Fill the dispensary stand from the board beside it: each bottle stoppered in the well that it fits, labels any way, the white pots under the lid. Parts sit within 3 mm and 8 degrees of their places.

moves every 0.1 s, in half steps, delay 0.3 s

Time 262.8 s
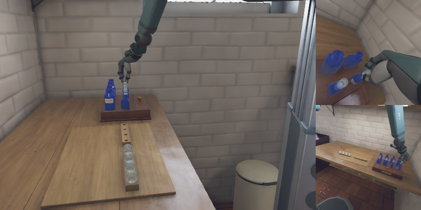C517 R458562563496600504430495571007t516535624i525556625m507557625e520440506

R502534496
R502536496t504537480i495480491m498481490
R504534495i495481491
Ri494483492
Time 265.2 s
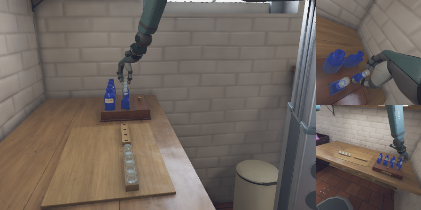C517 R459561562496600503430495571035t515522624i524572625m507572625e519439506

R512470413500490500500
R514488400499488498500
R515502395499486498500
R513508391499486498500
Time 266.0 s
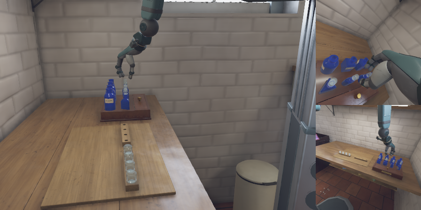C517 R464551527496600503420495560036t515522624i524572625m507572625e514416496

R512510387499480498500
R512510387500478500500
R512510387500478500500
R512510387498478501500
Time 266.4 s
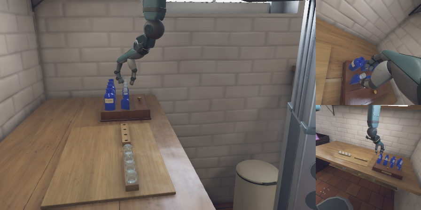C517 R467552503496600503413495549036t515522624i524572625m507572625e508414486

R514510386498476501500
R515510387499474498500
R512508387499472498500
R512508387500472500500
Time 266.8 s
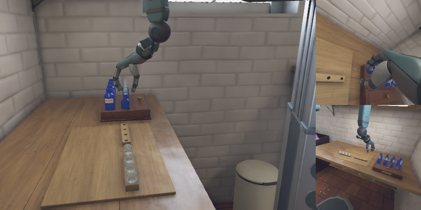C517 R470555479495600502406494533036t515522624i524572625m507572625e502415474

R514510386498472501500
R514510386498472501500
R514510386500470500500
R514508386499470498500
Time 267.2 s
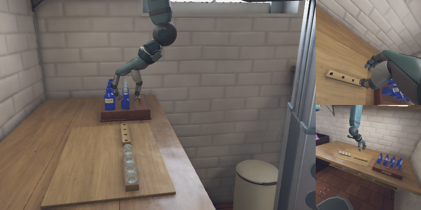C517 R473556456495600501401495513036t515522624i524572625m507572625e497417458

R516508385499470498500
R516510385498470501500
R517510386498470501500
R515508387500470500500
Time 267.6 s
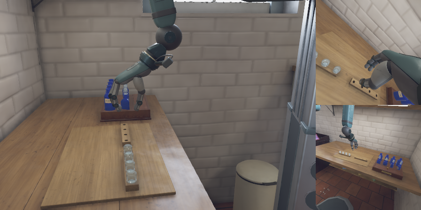C517 R476558432495600500401495490036t515522624i524572625m507572625e496419440

R515510387500470500500
R515514387500472500500
R516524396499474498500
R514534409498478501500
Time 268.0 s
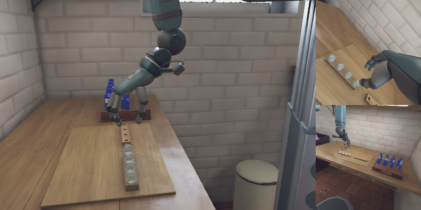C517 R479560411495600499405495471036t515522624i524572625m507572625e499421421

R512542427498484501500
R510544447499488498500
R507536470
R503524486498498501500
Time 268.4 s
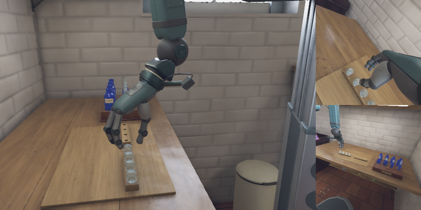C517 R483567387495600498413495451036t515522624i524572625m507572625e504426405

R501512494
hold
hold
hold
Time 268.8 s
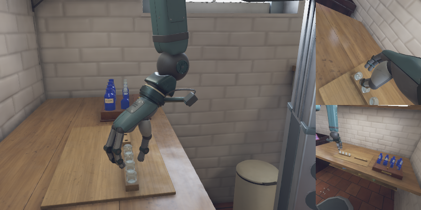C517 R483573382496600498415495448036t515522624i524572625m507572625e506434400

R501520497500498500500
R501540494
R501546494
R498538497
R499522498
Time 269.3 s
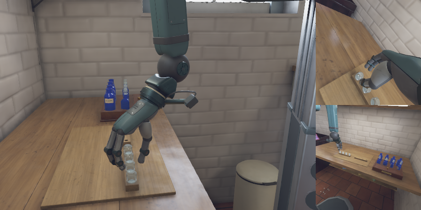C517 R484575381496600497415495447036t515522624i524572625m507572625e507436400

hold
hold
hold
hold
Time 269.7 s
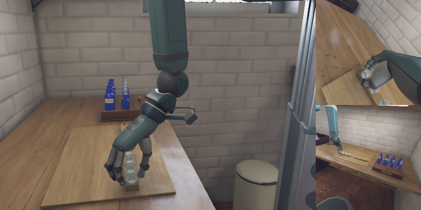C517 R483583380496600497415495447036t515522624i524572625m507572625e507444400

hold
R499500503
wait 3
Rt500505500i500496500m500496500
hold
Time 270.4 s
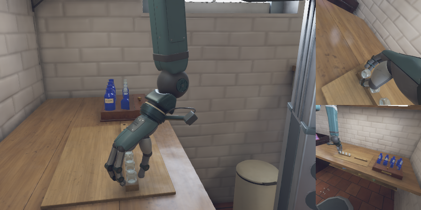C517 R483583380496600497415495447036t515522624i524572625m507572625e507444400

Ri500496500m500496500
Rt500504500i500496500m500495500
Ri500496500
Rt500503500i500496500m500495500
Rt500503500i500496500m500495500
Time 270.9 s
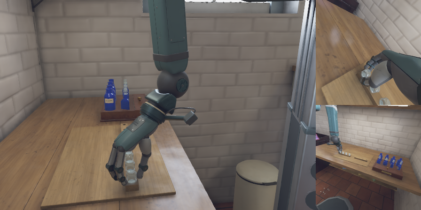C517 R483583380496600497415495447027t515526624i524568625m507568625e507444400

Rt500503500i500496500m500495500
Rt500499500i500495500m499500500
Rt501503499i500499499m500499499
Rt501510497i499497498m500497498
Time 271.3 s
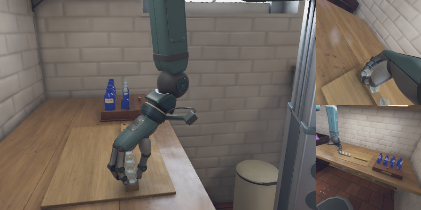C517 R483583380496600497415495447019t515529624i524563625m507563625e507444400

Rt502515496i499496498m500494498
Rt501511497i499496499m500496498
Rt501509498
Ri499495499m499495498
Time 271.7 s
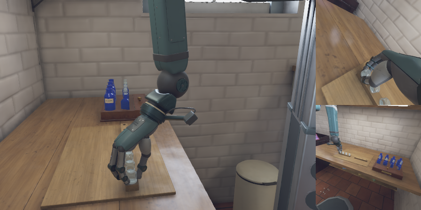C517 R483583380496600497415495447017t515530624i524562625m507562625e507444400

hold
hold
R500488500t501510497i499494498
R500476504m500495498
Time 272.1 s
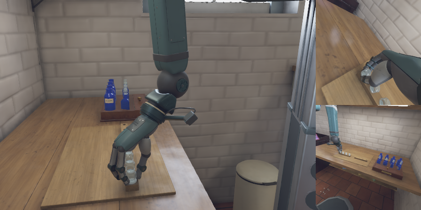C517 R483583380496600497415495447017t515531624i524563625m507562625e507444400

R497458514500502500500t501511497
R491442524500506500500
R487436543500512500500
R483438564500516500500t500512497m500494498
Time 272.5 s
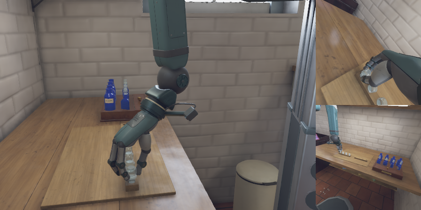C517 R484581381496600497415495447016t515531624i524562625m506561624e507442400

R478450582500520500500t500513496i499493498
R474462596502524499500t501514496m500493498
R471472605502528499500
R470476608500528500500
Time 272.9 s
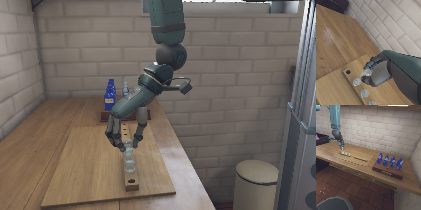C517 R480567392495600498410494456016t515531624i524562625m506561625e504429406

R470478608500528500500
R471478609500528500500
R469478610500528500500
R469478610500528500500
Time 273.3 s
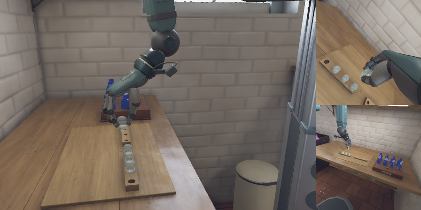C517 R475561411495600498404495472016t515531624i524562625m506561625e498422421

R471476609500528500500
R472478611500526500500
R472478611502526499500
R471478609502524499500
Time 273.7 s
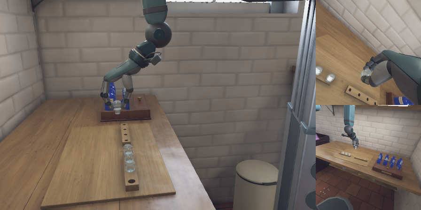C517 R468556436495600499400495496016t515531624i524562625m506561625e496417439

R471476609501524502500
R473476608501524502500
R473478608500522500500
R472478611500522500500
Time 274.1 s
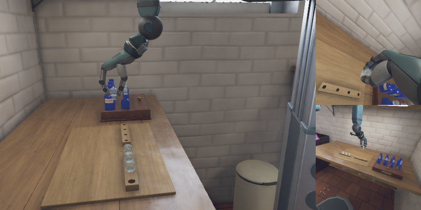C517 R461551459495600501401495515016t515531624i524562625m506561625e498412455

R472478611500520500500
R473482608500518500500
R475494600501516502500
R478506591501514502500
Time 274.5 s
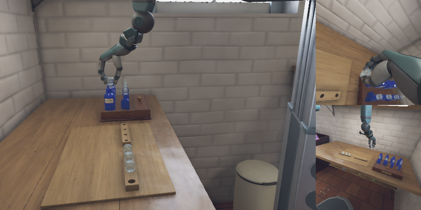C517 R455546482495600501405495532016t515531624i524562625m506561625e502409469

R484522573500512500500
R489532554500508500500
R494530532
R498520515501502502500
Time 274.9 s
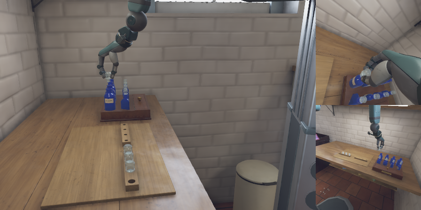C517 R450546502495600502410495543016t515531624i524562625m506561625e505410479

R500510507
hold
hold
hold
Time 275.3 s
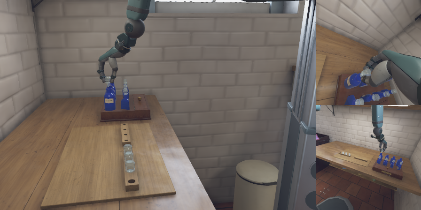C517 R448551508496600502411495546016t515531624i524562625m506561625e505417483

hold
R500502500t502515495i499492497m500492496
R502506499t502517495m500491496
R502508499i498491498
R502508499t502518495m499491496
R500510500
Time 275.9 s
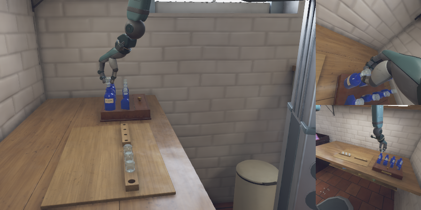C517 R448552509495600502411495546015t515531624i524562625m507561625e505418483

R500512500
R500514500
R500514500
R500512500
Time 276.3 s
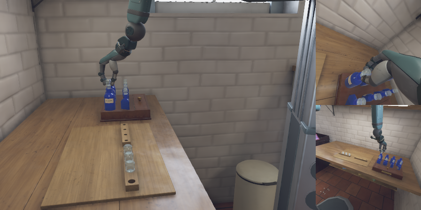C517 R449554509495600502411495546015t515531624i523562625m506561625e505420484

hold
hold
R503520501t503527489i498486495m499487494
R503530501t504537482i497481492m499482491
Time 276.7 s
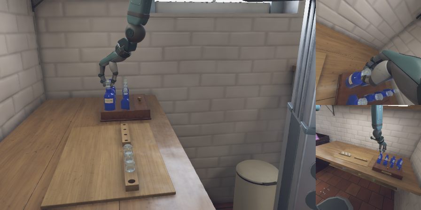C517 R448555509495600503412494546014t515532624i523561625m506560624e505421484

R503536498499500498500t504537481
R503538498t504537481i497480491m500481491
R503532498t505537481m500482492
hold
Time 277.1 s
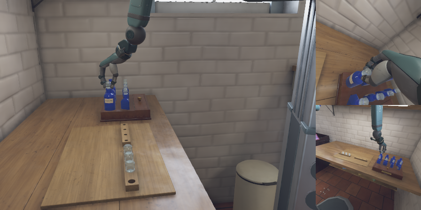C517 R449557509495600503412494546012t515533623i524561625m505559624e504423484

hold
R503530501
R502530499t504528488i496485495m504490496
R502524499t501510497i498495499m502497499
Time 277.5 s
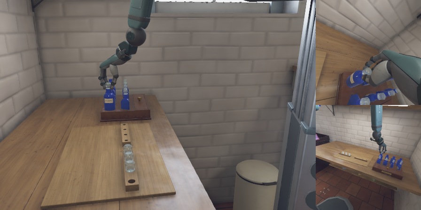C517 R449558509494600503412493546008t515535623i525561625m501555622e504425484

R503516498t500499500i500501500m499501500
R501510497t499497500i500502500m498503500
R501504497t499495500i500504499m498505500
R502502499t499490501i500508500m500514503
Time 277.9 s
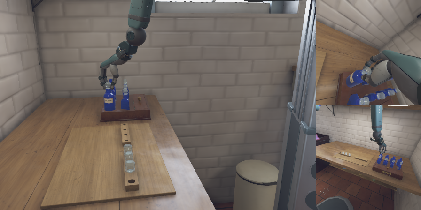C517 R449558509494600503412494546010t516534623i526562625m502555623e504424484

Rt500489501i498509500m503518504
Rt500493501i498506500m505514503
Rt500498501i498501500m503504501
Rm503499500
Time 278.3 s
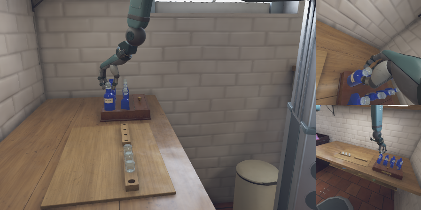C517 R449558508496600502412495546025t515527623i526569625m500564623e504424484

hold
R500498500t500499500m502500500
R500488500
R501476497
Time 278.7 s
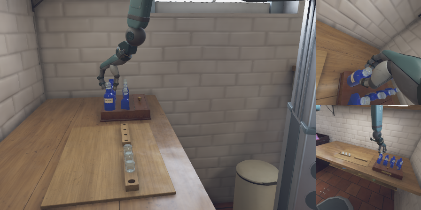C517 R449558508496600502412495546035t515522625i524572625m505572625e504424484

R503458489500498500500
R506442480500496500500
R511436460500494500500
R517444440500490500500
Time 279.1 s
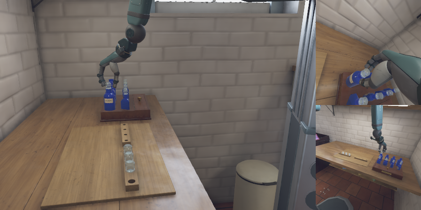C517 R449555508496600502411495546036t515521624i524572625m506572625e505421484

R523464420499486498500
R527486406499484498500
R526506397500482500500
R527518392500480500500
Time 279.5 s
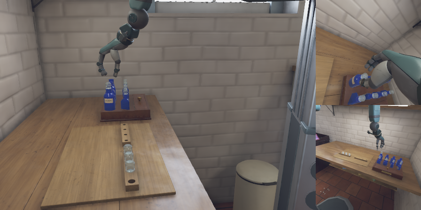C517 R452542498495600503409494541036t515521624i524572625m506572625e506408479

R529524391499480498500
R529526391499478498500
R529526391500476500500
R530526388498476501500
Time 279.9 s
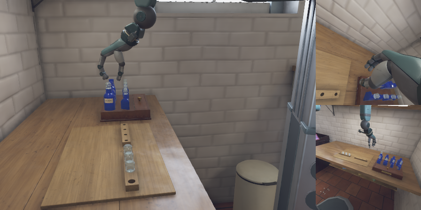C517 R458543476495600502404495527036t515521624i524572625m506572625e503405468

R530526388498476501500
R529524391500474500500
R529524391499472498500
R530524388499472498500
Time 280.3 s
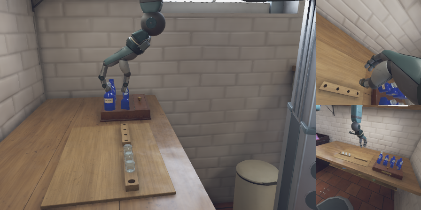C517 R465549453495600501401495510036t515521624i524572625m506572625e499409455

R530526388500472500500
R531526390498472501500
R531526390498472501500
R530528392500472500500
